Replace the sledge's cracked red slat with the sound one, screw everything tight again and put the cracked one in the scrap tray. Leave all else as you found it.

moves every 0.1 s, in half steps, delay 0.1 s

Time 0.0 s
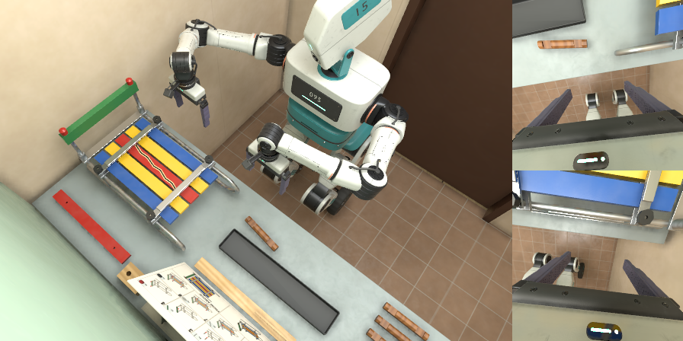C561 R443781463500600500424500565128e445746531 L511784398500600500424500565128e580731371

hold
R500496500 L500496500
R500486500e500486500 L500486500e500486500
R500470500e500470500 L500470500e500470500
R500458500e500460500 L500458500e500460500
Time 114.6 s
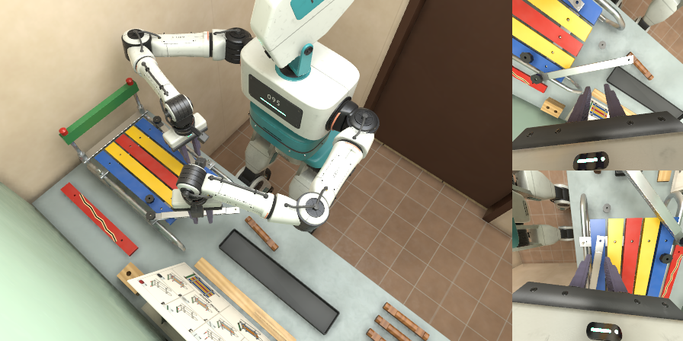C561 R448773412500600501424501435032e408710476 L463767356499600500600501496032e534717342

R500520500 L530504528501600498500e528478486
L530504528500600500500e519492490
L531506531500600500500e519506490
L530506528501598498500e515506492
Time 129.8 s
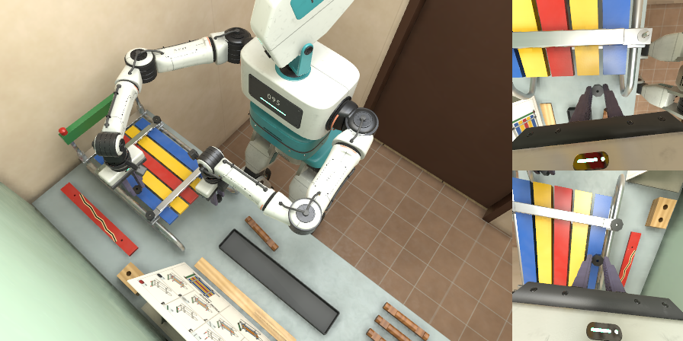C561 R406773382500600500438500422027e413711458 L469793384500600500554500584027e533728344

R407500550501412503500 L495420522501454498500e477456513
R407500550499410502500 L492454532501430498500
R409500551499412502500 L488486539500410500500
R418500546499420502500 L488500543500404500500
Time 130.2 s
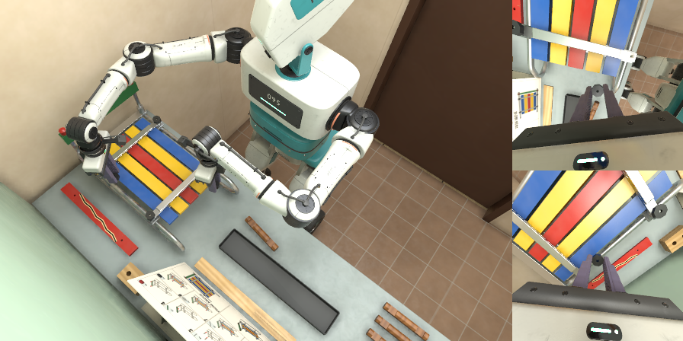C561 R383773395500600500508500400027e411712465 L468773388500600500524500597027e529719346

R429502539502432501500 L488502543500404500500
R455512524502456501500 L489500542502402501500e475496521
R482522508499478502500 L489500542502402501500e478496520
R494516503 L489500542502402501500e476496523
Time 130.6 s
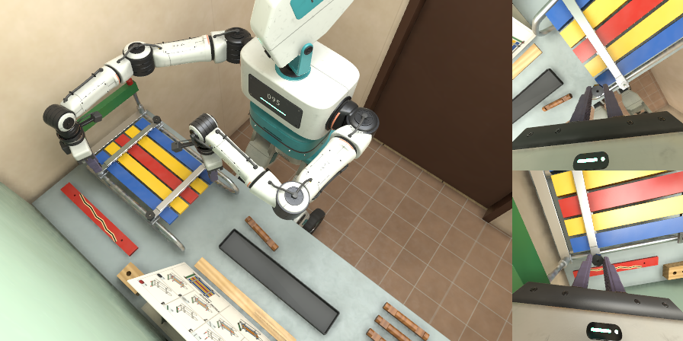C561 R369774403501600500553500415027e411713465 L466773398500600499452500588027e523719351

R497506501 L488500543502402501500e475496525
L488498543502402501500
L489500542502404501500
L488500539500410500500
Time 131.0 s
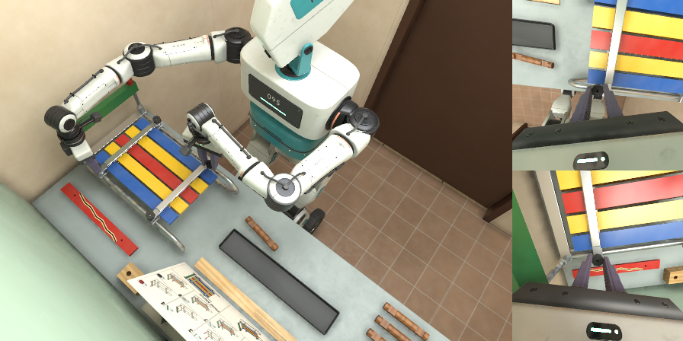C561 R368776404500600500556500417027e410714466 L463773407500600500405500533027e517718356

L491502534500422500500
L495512522500448500500
L499522511502474501500
L498516504502490501500
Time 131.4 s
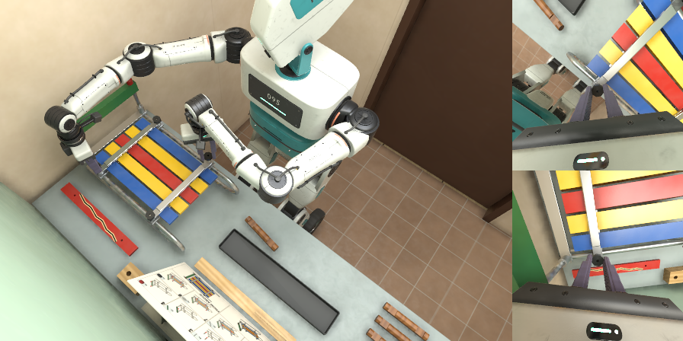C561 R368776404500600500556500417027e410714466 L461774414500600500403500477027e513718361

hold
L500502500
hold
hold
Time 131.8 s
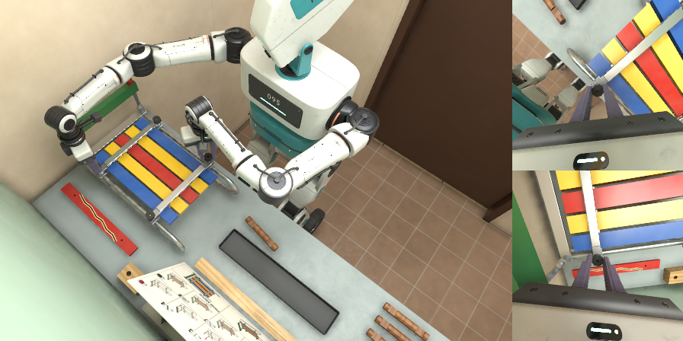C561 R368776404500600500556500417027e410714466 L461776415500600500404500473027e513720361

hold
R502500501
R504502502 L501502498
R502504501 L501504498
R502506501 L500506500
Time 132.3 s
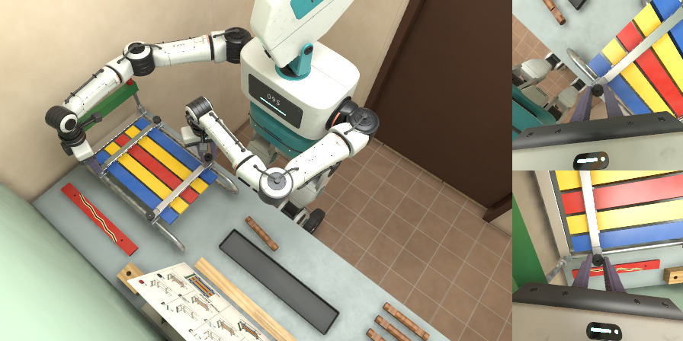C561 R368776404500600500556500417027e410714467 L461776414500600500404500473027e513720361

R502508501 L500506500
R502508501 L500508500
R502510501 L500508500
R502508501 L500506500
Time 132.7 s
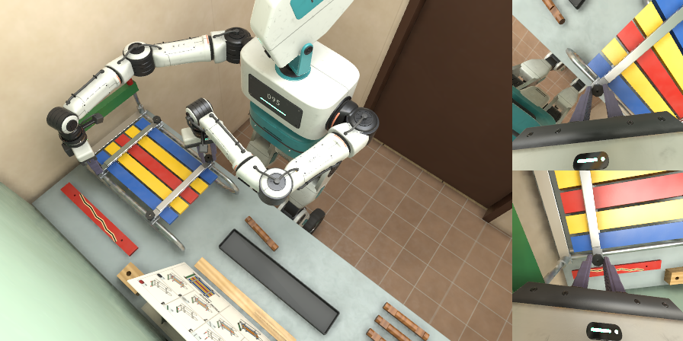C561 R368778404499600499556500417027e410715467 L461778414500600500404500473027e513721361

R502510501 L500504500
L498504499
R502512501 L500504500
hold
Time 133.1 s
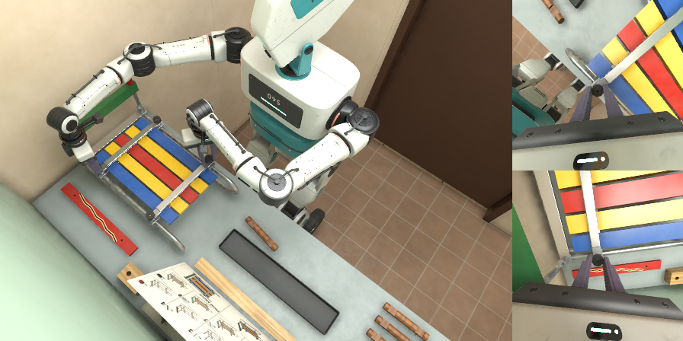C561 R368778404499600499556500417027e410715467 L461779414500600500404500473027e514721361

hold
R500502500 L500500500
hold
hold
hold
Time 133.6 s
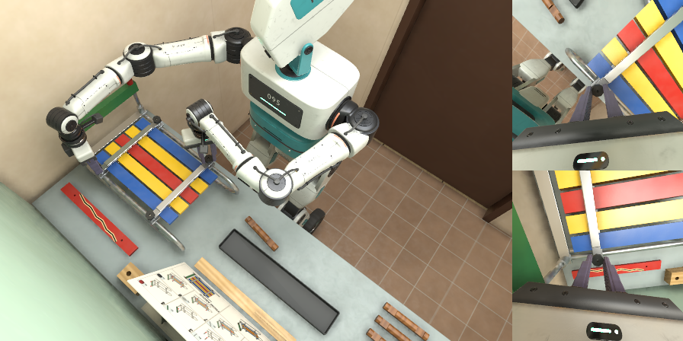C561 R368778404500600500556500417027e410715466 L461779414500600500404500473027e514721361

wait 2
R503502499501546498500 L500502500498546499500
R501502498501592498500 L500502500498592499500
R501502498501608498500 L500502500500608500500
R501502498500610500500e500500500 L500502500500610500500
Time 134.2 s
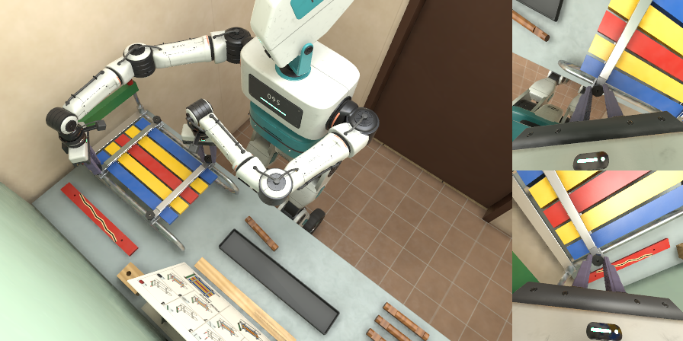C561 R368778404500600500515500401027e410715466 L461779414500600500401500517027e513721361

R501502498500610500500 L500502500500610500500
R501502498501610498500 L500502500500610500500
R501502498500610500500e501496498 L500502500500610500500
R501502498500610500500 L500502500500610500500e501492498
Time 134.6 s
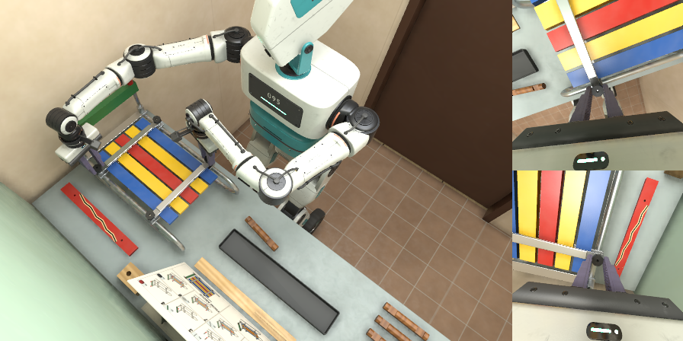C561 R368778404500600500445500416027e410716466 L461779414500600500438500578027e513721361

R501502498500610500500 L500502500500610500500
R501502498500610500500 L500502500499610502500
R499502497498610499500 L500502500499610502500
R499502497498610499500 L500502500500610500500
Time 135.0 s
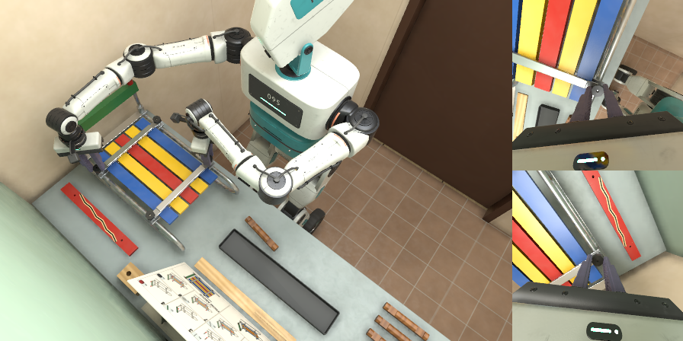C561 R368778404500600500401500485027e410715466 L461779415500600500516500599027e513720361

R498502499500610500500e501496498 L500502500500610500500
R500502500500610500500 L500502500500610500500
R500502500498610499500 L500502500500610500500
R500502500500610500500 L500502500500610500500e500498500
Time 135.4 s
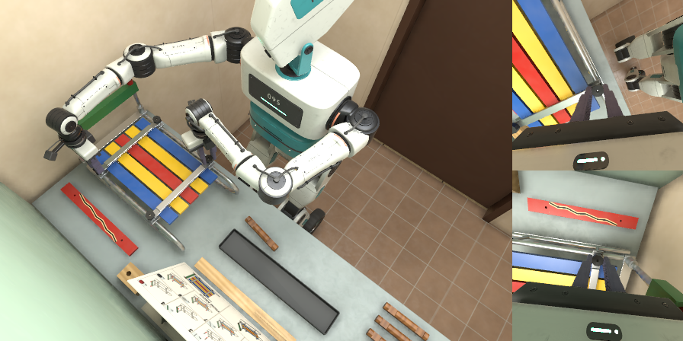C561 R368778404500600500429500571027e410715466 L461779415500600500589500545027e513720361

R500502500500610500500 L500502500500610500500
R500502500498610499500e497498501 L500502500500610500500
R500502500500610500500 L500502500500610500500
R500502500500610500500 L500502500500610500500
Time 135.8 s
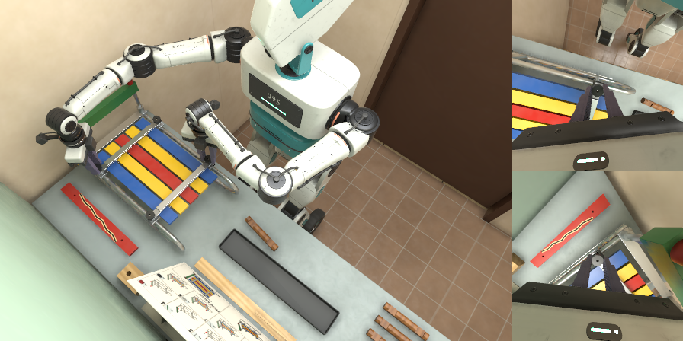C561 R368778404500600500505500600027e410715466 L461779415500600500593500464027e513720361

R500502500498610499500 L500502500500610500500
R500502500498610499500e499494502 L500502500500610500500
R500502500500610500500 L500502500500610500500e501494498
R501502498500612500500 L500502500500612500500
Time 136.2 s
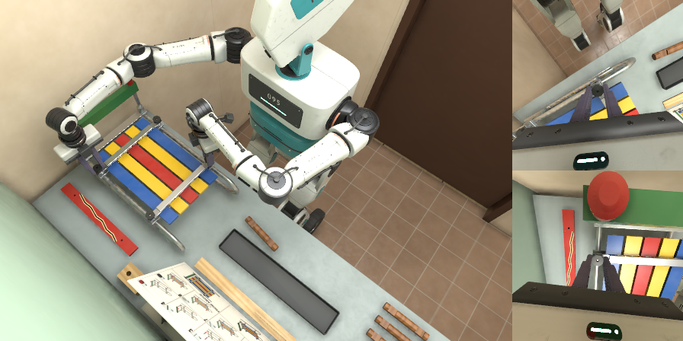C561 R368778404500600500570500571027e410715466 L461779415500600500546500411027e513720361

R501502498500612500500 L500502500500612500500
R500502500500604500514 L500502500500604500515
R500502500500570500509 L500502500500570500509
R500502500500534500500 L500502500500534500500
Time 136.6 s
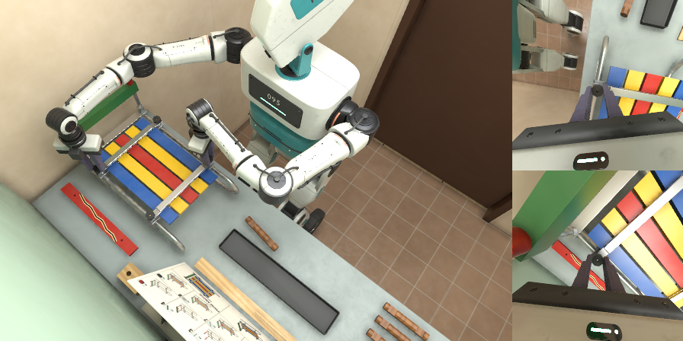C561 R368778404500600500600500490027e410715466 L461779414500600500460500409027e513719361

R501502498500512500500 L500500500500512500500
hold
hold
hold
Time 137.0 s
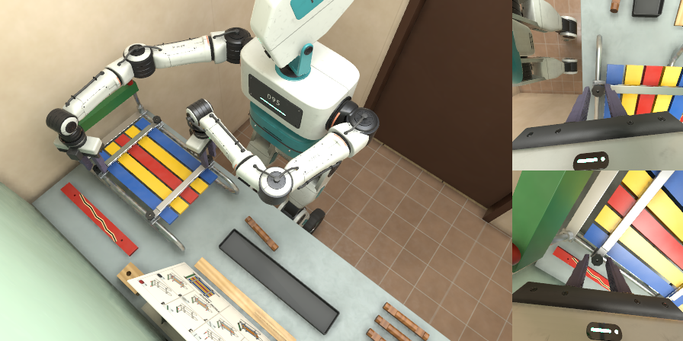C561 R368778404500600500598500481041e410715466 L461779415500600500451500413036e513719361

hold
hold
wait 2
R500500500500454500500 L498500499500454500500
R500500500500408500500 L498500499500408500500e500500500
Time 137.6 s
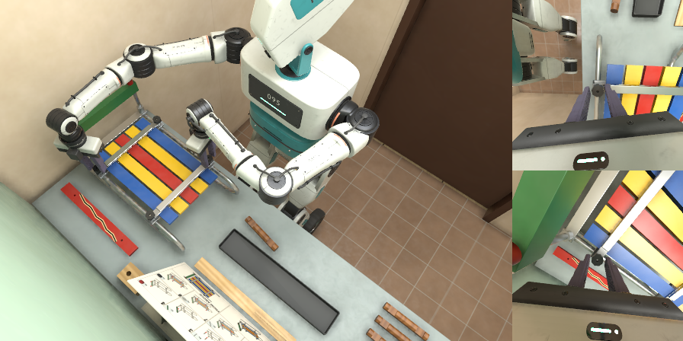C561 R368778404500600500598500482036e410715466 L461779415500600500452500412036e513719361

R500502500500392500500 L500500500500392500500
R498502499500390500500 L500500500500390500500e501496498
R500502500500390500500 L500502500500390500500
R500500500500390500500e500494500 L500500500500390500500
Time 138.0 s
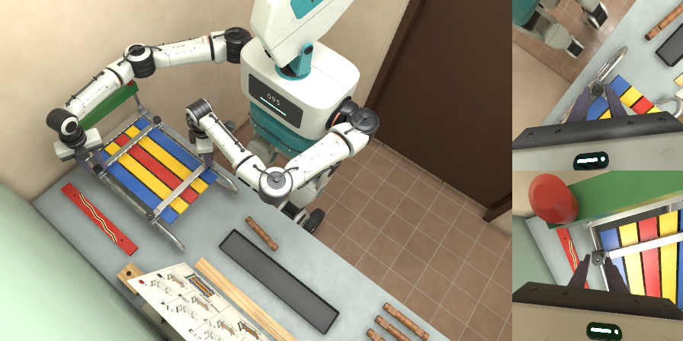C561 R368778404500600500584500554036e410715466 L461779415500600500525500403036e513719361

R499500502500390500500 L500500500500390500500
R500500500500390500500 L500500500500390500500
R500502500500390500500 L500500500500390500500
R500502500500390500500 L500500500500390500500e501494498
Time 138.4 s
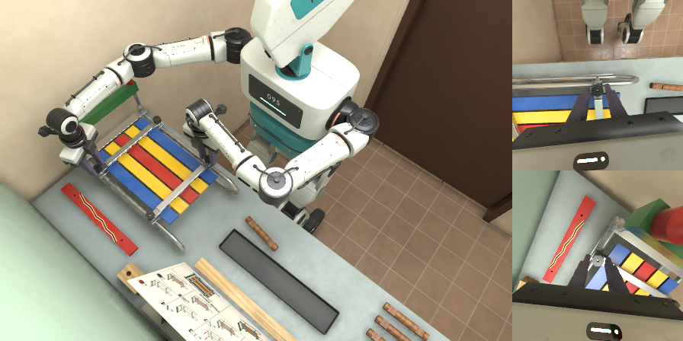C561 R368778404500600500516500599036e410715466 L461779414500600500589500454036e513720361

R500502500500390500500 L502500501500390500500
R500502500500390500500e501494498 L500500500500390500500
R500500500500390500500 L500500500500390500500
R500498500500390500500 L500500500500390500500
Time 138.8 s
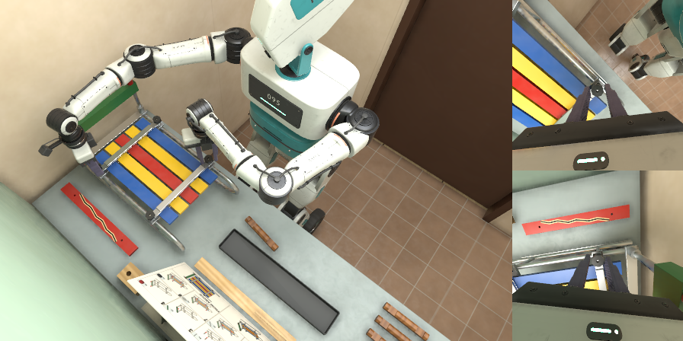C561 R368779404500600500446500584036e410715466 L461779415500600500597500525036e513719361

R502502501502390501500 L500500500500390500500
R500502500501390503500 L500500500501390498500
R500500500500390500500 L500500500501390498500e500498500
R500500500500390500500 L500500500500390500500
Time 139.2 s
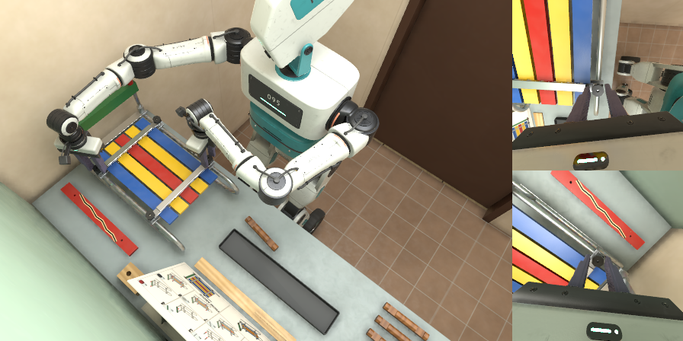C561 R368779404500600500400500506036e410716466 L461779414500600500537500593036e513721361

R501502498500390500500e501496498 L500500500500390500500
R498502499500390500500 L502502501500390500500
R498500499500390500500 L500500500500390500500
R499500502500390500500 L500500500500390500500e500500500
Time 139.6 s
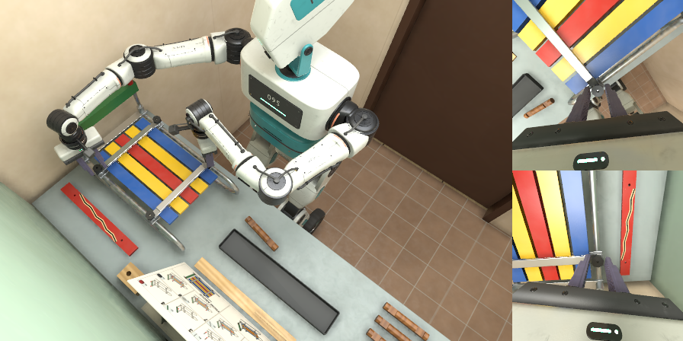C561 R368779404500600500429500430036e410716465 L461779414500600500456500590036e513721361

R500502500500390500500 L500500500500390500500
R500502500497390501500 L500500500500390500500
R500502500500390500500 L500500500500390500500e500502500
R499500502500396500484 L500500500500396500484
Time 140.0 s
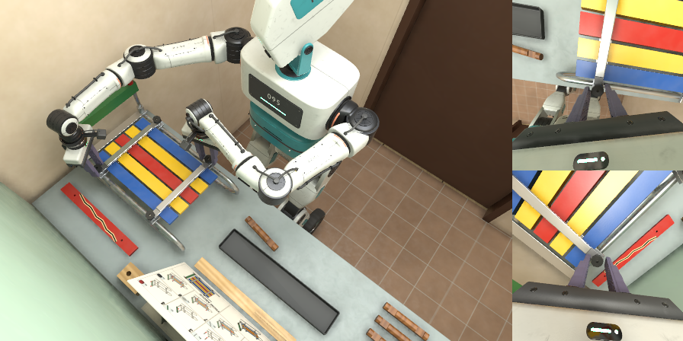C561 R368779404500600500504500400036e410716466 L461779414500600500404500528036e513722362

R501500498500430500500 L500500500500430500500
hold
R500500500500534500500 L500500500500534500500
R501500498500584500500e502494501 L500500500502584501500
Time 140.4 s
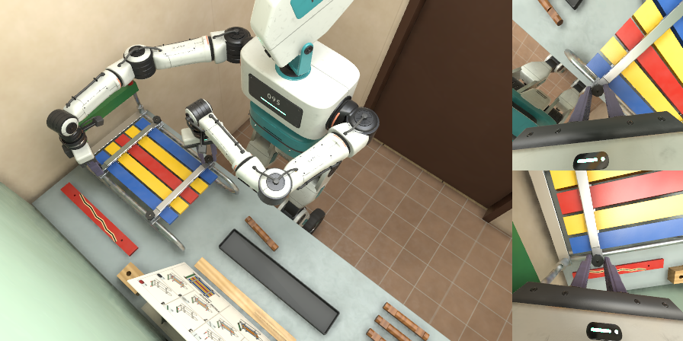C561 R368779404500600500553500415028e410716466 L461779414500600500403500476028e513722362

R501500498500606500500 L500500500500606500500e501492498
R501500498500610500500 L500500500499610502500
R501500498500610500490 L500500500500610500490
R501500498500610500500 L500500500500610500500
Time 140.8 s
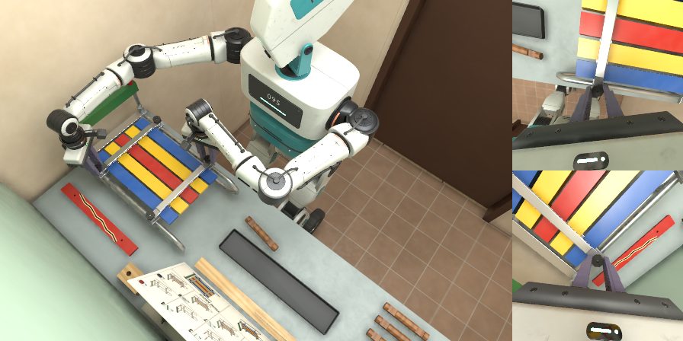C561 R368779404500600500494500400027e410716466 L461779414500600500407500537028e513721361

R501500498500610500500 L500500500500610500500
R501500498500610500500e500494500 L500500500500610500500e499494497
R501500498500610500500 L500500500500610500500
R501500498500610500500 L500500500500610500500
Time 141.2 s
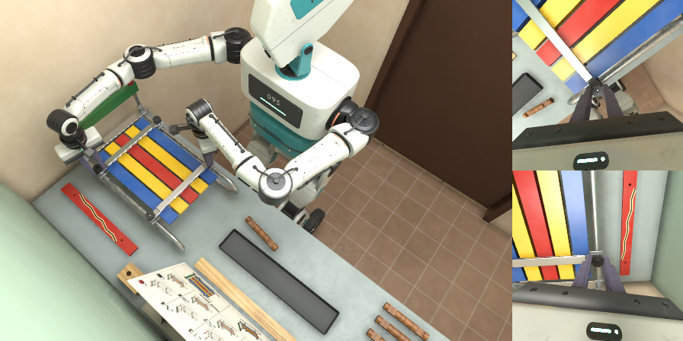C561 R368779404500600500416500446027e410716466 L461779415500600500475500597027e513721361

R501500498500610500500 L500500500500610500500
R501500498500610500500 L500500500500612500500
R501500498500610500500e500494500 L500500500500612500500e499492497
R501500498500610500500 L500500500500610500500
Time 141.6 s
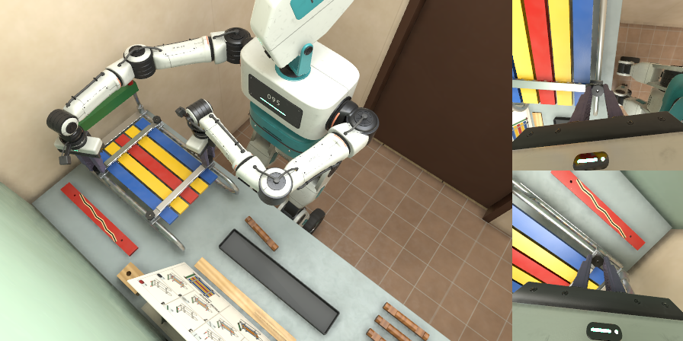C561 R368779404500600500403500526027e410716466 L461779415500600500555500583027e513721361

R501500498500610500500 L500500500500610500500
R499500497500610500500 L500500500500610500500
R499500497500610500500 L500500500500610500500
R498500499500610500500e500496500 L500500500500610500500e499492497
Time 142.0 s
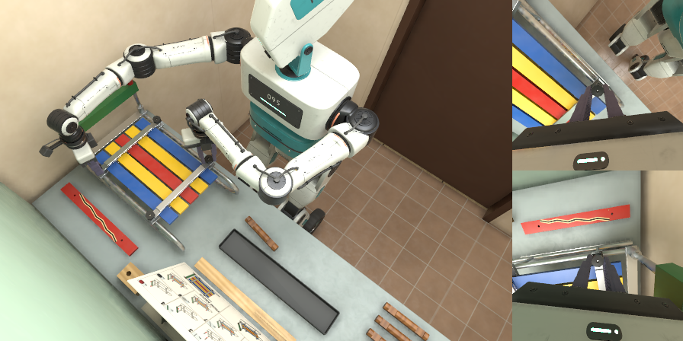C561 R368779404500600500455500589027e410716466 L461779415500600500599500515027e513720361

R500500500500610500500 L500500500500610500500
R500500500500610500500 L500500500500610500500
R500500500500610500500 L500500500500610500500
R500500500500610500500 L500500500500610500500
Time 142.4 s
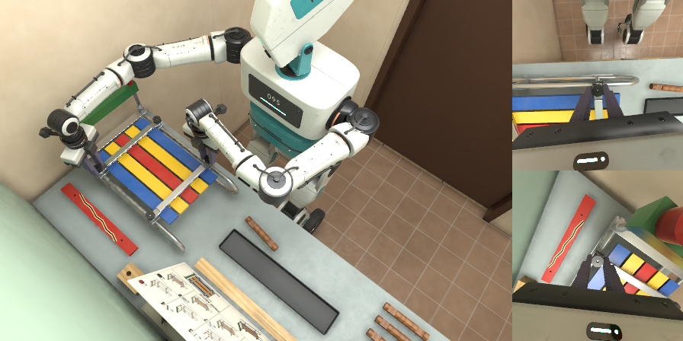C561 R368779404500600500535500594027e410716466 L461779415500600500578500437027e513719361

R500500500500610500500e499496497 L500500500500610500500
R500500500500610500500 L500500500500610500500
R500500500500610500500 L500500500500610500500
R500500500500604500515 L500500500500604500515
